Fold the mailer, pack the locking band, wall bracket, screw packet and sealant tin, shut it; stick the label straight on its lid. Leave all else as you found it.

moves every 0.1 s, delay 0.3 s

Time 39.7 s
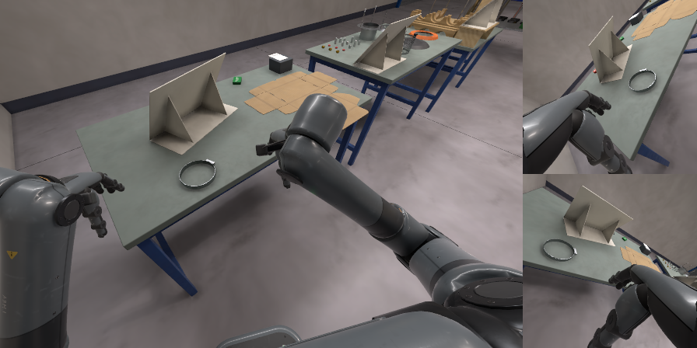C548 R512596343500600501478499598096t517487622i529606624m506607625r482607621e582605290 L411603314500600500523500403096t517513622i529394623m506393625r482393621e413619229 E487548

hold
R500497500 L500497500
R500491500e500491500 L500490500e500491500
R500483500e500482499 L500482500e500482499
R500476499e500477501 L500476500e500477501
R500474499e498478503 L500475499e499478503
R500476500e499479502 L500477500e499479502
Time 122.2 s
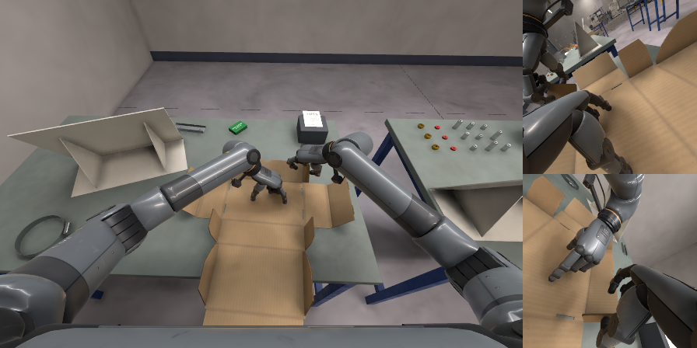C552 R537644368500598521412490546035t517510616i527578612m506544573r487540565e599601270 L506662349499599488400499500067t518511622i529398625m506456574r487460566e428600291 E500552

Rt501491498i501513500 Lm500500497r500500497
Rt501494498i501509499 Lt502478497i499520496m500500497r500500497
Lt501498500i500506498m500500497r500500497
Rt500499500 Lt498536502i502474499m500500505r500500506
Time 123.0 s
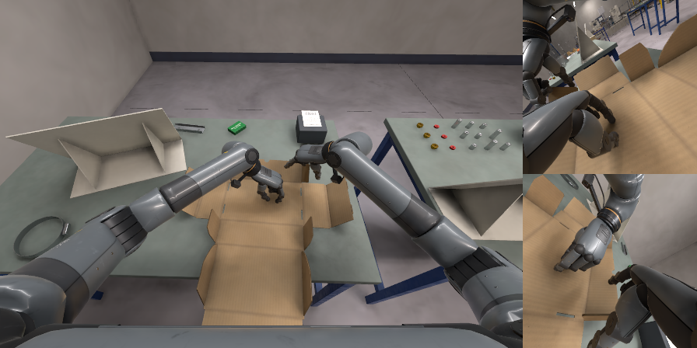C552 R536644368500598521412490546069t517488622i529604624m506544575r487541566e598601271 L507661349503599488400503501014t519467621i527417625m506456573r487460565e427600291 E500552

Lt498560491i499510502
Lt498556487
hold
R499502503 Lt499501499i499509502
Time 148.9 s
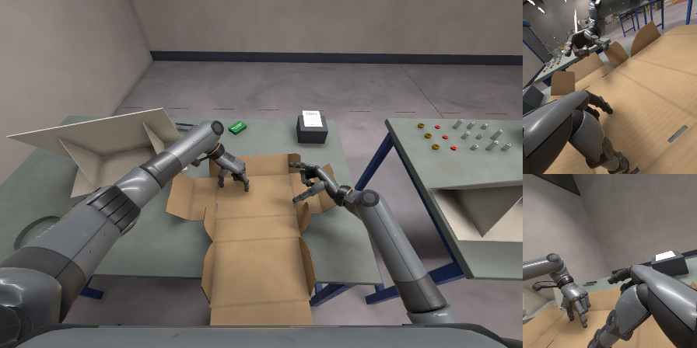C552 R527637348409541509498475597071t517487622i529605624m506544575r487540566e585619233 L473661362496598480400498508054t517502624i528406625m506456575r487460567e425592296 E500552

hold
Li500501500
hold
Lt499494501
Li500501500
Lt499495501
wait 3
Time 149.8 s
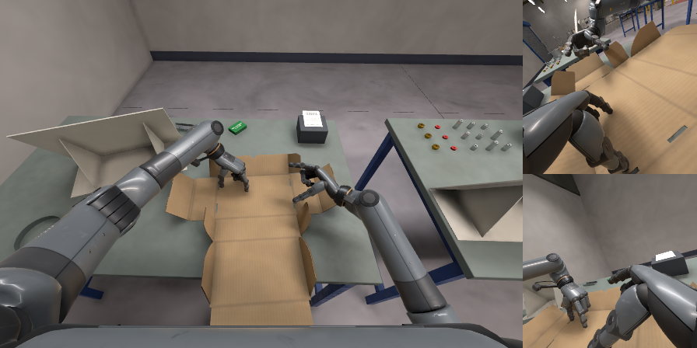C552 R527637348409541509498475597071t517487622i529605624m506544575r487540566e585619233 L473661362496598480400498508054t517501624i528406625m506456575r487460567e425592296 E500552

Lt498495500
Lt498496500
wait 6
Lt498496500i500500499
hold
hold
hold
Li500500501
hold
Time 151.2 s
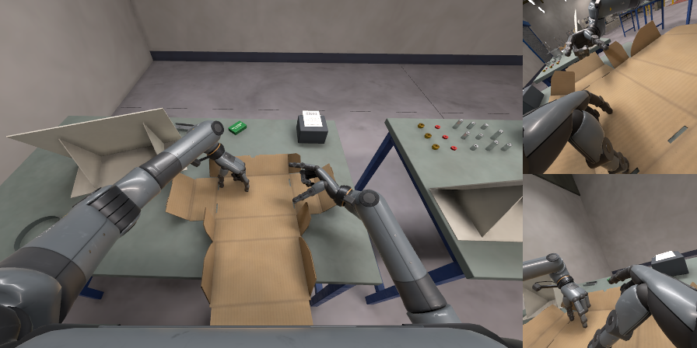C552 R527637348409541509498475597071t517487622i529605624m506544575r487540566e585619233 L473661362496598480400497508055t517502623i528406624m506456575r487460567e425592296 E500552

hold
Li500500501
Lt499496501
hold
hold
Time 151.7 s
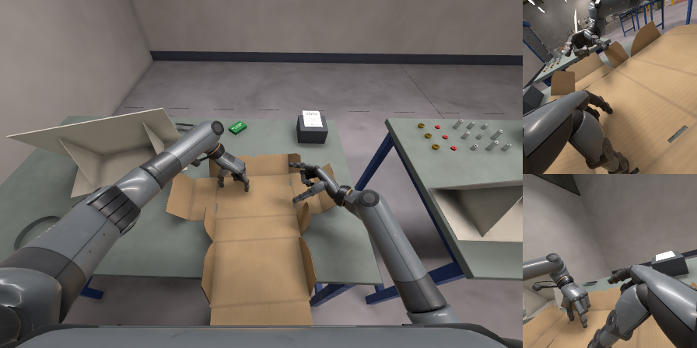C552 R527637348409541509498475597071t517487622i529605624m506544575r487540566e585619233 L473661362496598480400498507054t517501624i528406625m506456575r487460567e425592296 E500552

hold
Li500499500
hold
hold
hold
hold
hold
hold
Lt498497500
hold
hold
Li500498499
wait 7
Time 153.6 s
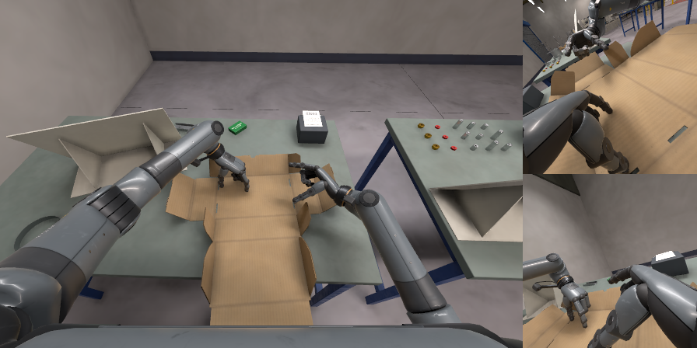C552 R527637348409541509498475597071t517487622i529605624m506544575r487540566e585619233 L473661362496598480400497508054t517502624i528406624m506456575r487460567e425592296 E500552

Li500499501
Lt499497500
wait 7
Li500498499
hold
hold
R506495492500499499500
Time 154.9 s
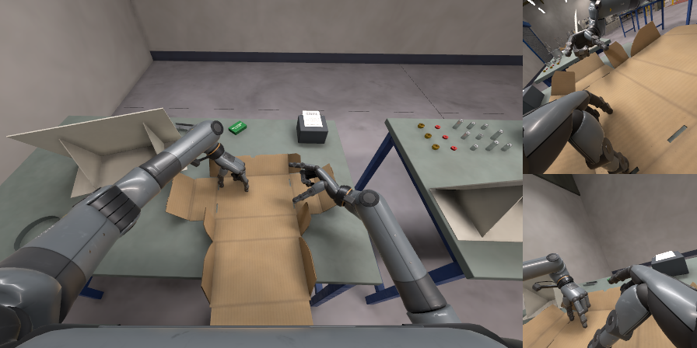C552 R527637348409541509498475597071t517487622i529605624m506544575r487540566e585619233 L473661362497598480400498508054t517501623i528406625m506456575r487460567e425592296 E500552

R512490481500498497500
R513492470500496495500 Li500499500
R511498464500495493500 Lt498497501
R508506467500496493500
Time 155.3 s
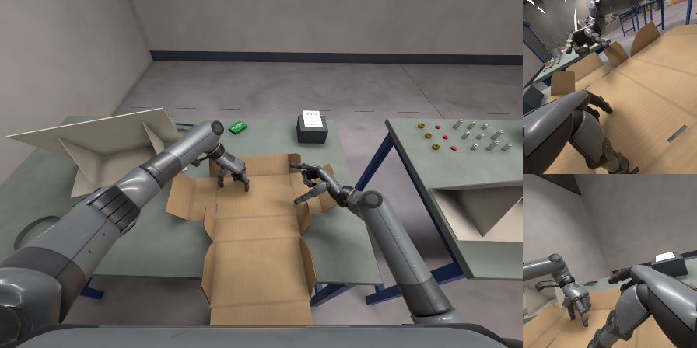C552 R530635344410543508496475597071t517487622i529605624m506544575r487540566e587617229 L473661362496598480400498508054t517502623i528406625m506456575r487460567e425592296 E500552

R505512474500496495500
R503520482 Lt499496501
R502524489
R495519495
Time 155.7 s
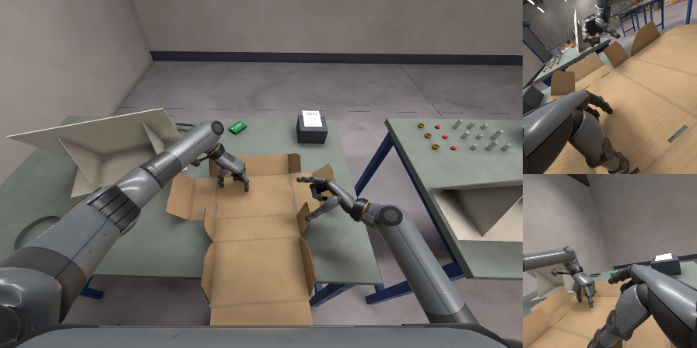C552 R533637329414551503488475596071t517487622i529605624m506544575r487540566e591612217 L473661362496598480400498508054t517502624i528406625m506456575r487460567e425592296 E500552

R488511499
R485507501 Li500498501
R486507502
R491509504 Lt499497500
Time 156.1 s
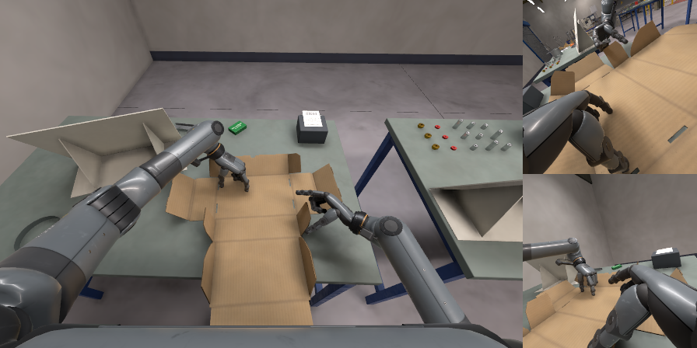C552 R531644325414551502487475596071t517487622i529605624m506544575r487540566e589613215 L473661362496598480400497508054t517502624i528406625m506456575r487460567e425592296 E500552

R496510507
R499504509500500501500
R500497511500499503500 Li500498499
R500494513500499504500
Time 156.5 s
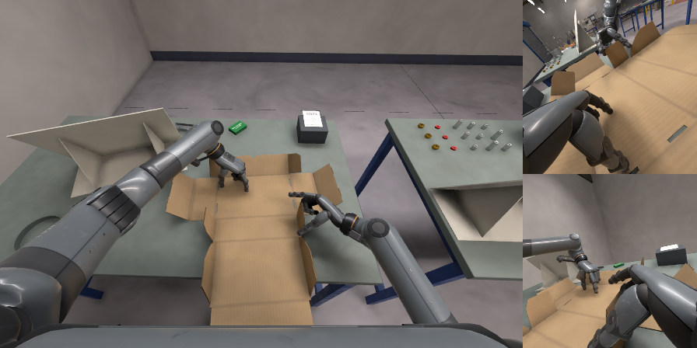C552 R527648327414551502487475596071t517487622i529605624m506544575r487540566e587615217 L473661362496598480400498508054t517501624i528406626m506456575r487460567e425592296 E500552

R499494515500498504500 Lt499498500
R498493516500498505500t498504501
R498493517500499505500t497505502 Lt499498500
R498494519499499506500t496507502
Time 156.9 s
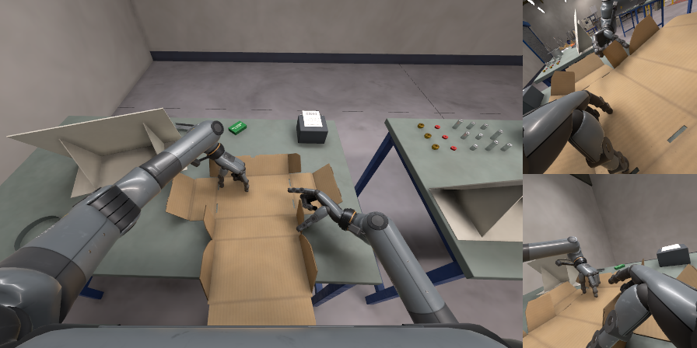C552 R527645331412547500487474596075t519483621i529605624m506544575r487540566e587616222 L473661362496598480400498508054t517501624i528406625m506456575r487460567e425592297 E500552

R499496519499499506500t496508503
R499498514t496509503
Li500501500
Rt497508502 Li500502500
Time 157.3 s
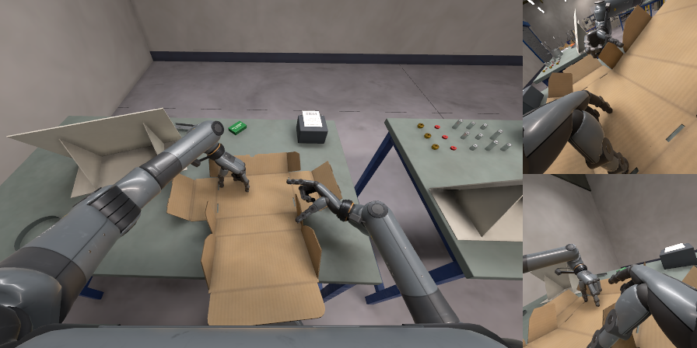C552 R526642337408539498487474596074t517484621i529605624m506544575r487540566e585618228 L473661362496598480400497508056t516502623i528404625m506456575r487460567e425592297 E500552

Rt497509502 Lt500497500
Rt497509503
Li500503501
Li500504501
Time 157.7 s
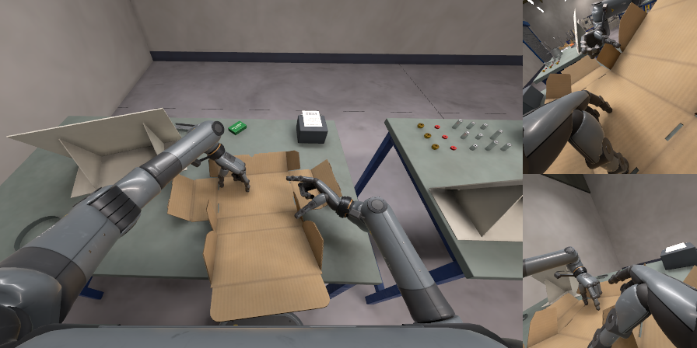C552 R526641338408539498487474596073t517485621i529605624m506544575r487540566e585618229 L473661362496598480400497508056t516503623i528404624m506456575r487460567e425592297 E500552

Rt497507502 Lt501496501
Li500505501
Lt501495501
L498511497
Li500506501
hold
Rt496505501 Lt501494501
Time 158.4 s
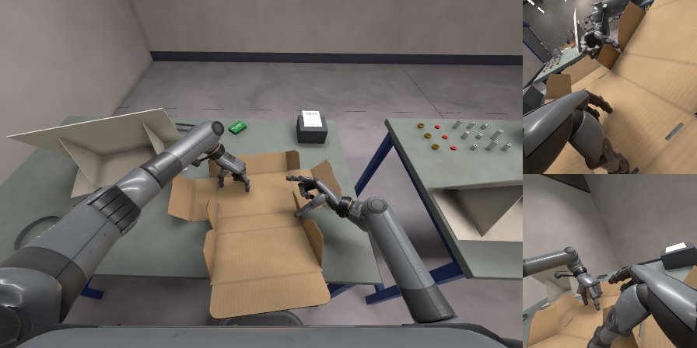C552 R526641338408539498487474596069t517489622i529605624m506544575r487540566e585618229 L473661362496598480400498508056t516503623i528404625m506456575r487460567e425592297 E500552

Rt496504501 Li499507501
L498513497498501502500
L498514497498500505500
R499502508500498500500t497505501 L498515497t501493501i499508501
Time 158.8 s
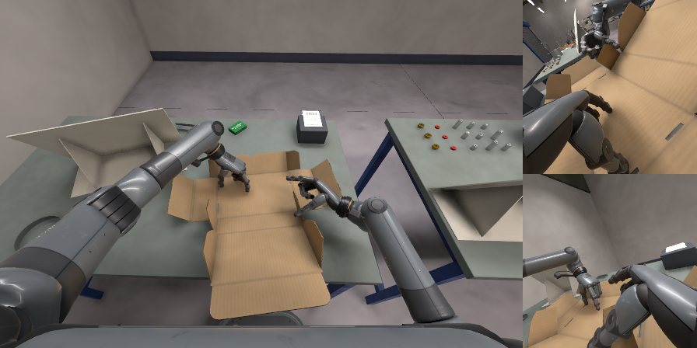C552 R526641338408539498487475596070t517488622i529605624m506544575r487540566e585618229 L473661362496598480400498508056t516503623i528404625m506456575r487460567e425592296 E500552

R498502514500495500500 L498515497499501504500t501496501
R498501517500495501500 Lt500500501i499508501
R499501519500498503500
R500500519500501504500t494508502 Lt500501500i499508501
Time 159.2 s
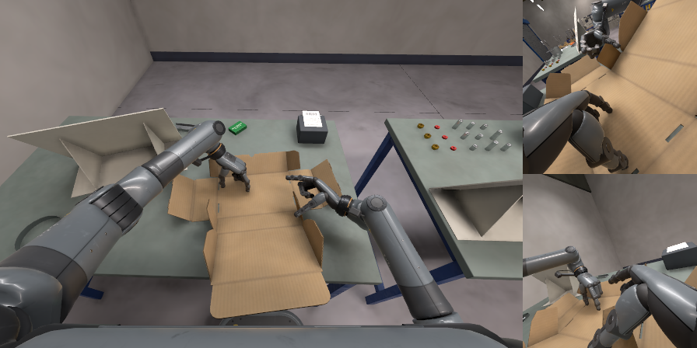C552 R525641341408538494483475595073t519485621i529605624m506544575r487540566e586618233 L474661362495598479400497508052t517499624i528405625m506456575r487460567e426592298 E500552

R501501520501502505500
R501502521501503505500t492508502
R502504522501505504500 Lt499501499
R502505516501504502500t491506501 Lt499501499i499507502
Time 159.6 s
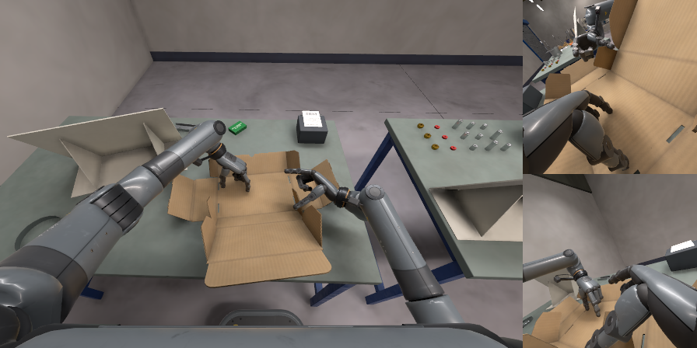C552 R525639346406533494485475596071t520487622i529605624m506544575r487540566e584619240 L474661362495598479400497508052t517500624i528406625m506456575r487460567e426592298 E500552

R501505509501502501500t490504500 Lt499502499
hold
Rt490500499
R500505502t491499499
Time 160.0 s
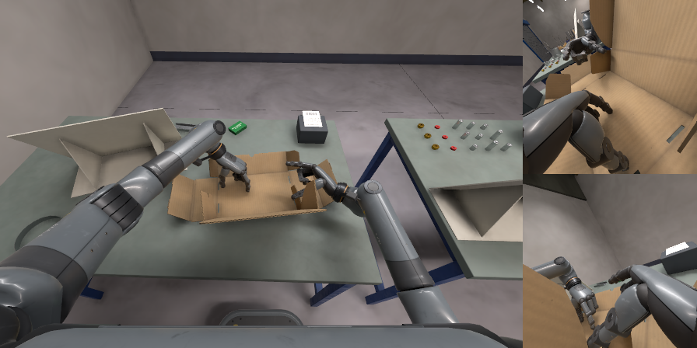C552 R526639352404530498490474596066t519492624i529605624m506544575r487540566e582620243 L474661362496598479400497508053t517501623i528406625m506456575r487460567e426592297 E500552

Rt491498498
Rt491498498
Rt491497498 Li499508500
hold
Rt490498498
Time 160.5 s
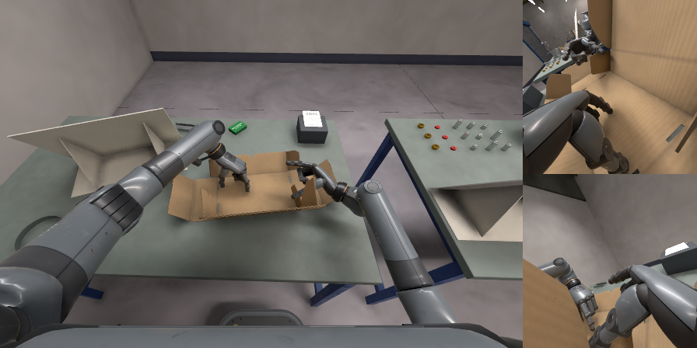C552 R526639352404529499491474596067t518491623i529605624m506544575r487540566e582620243 L474661362496598479400498508054t517502623i528406626m506456575r487460567e426592297 E500552

hold
Rt490499498 Lt500500501
Rt490498498
hold
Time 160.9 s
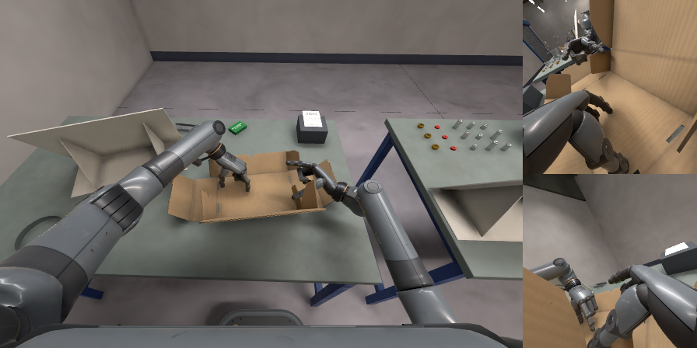C552 R526639352404529499491475596070t517488622i529605624m506544575r487540566e582620243 L474661362496598479400497508055t517502623i528406625m506456575r487460567e426592297 E500552

Lt500499500
Rt490500499
Rt490501499 Li499507502
Rt491502499
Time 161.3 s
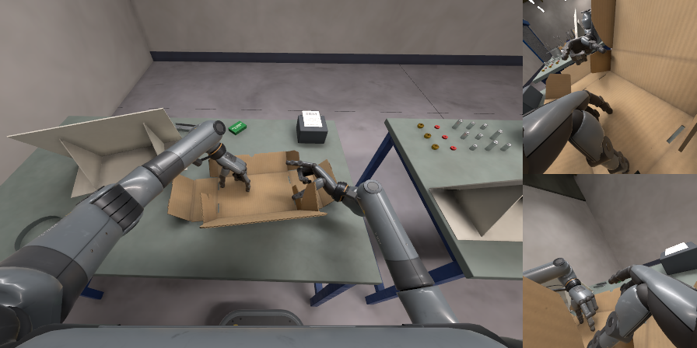C552 R526639352404529499491475596071t517487621i529605624m506544575r487540566e582620243 L474661362496598479400497508055t517502624i528406625m506456575r487460567e426592297 E500552

Rt491503499
hold
Rt491503500
hold
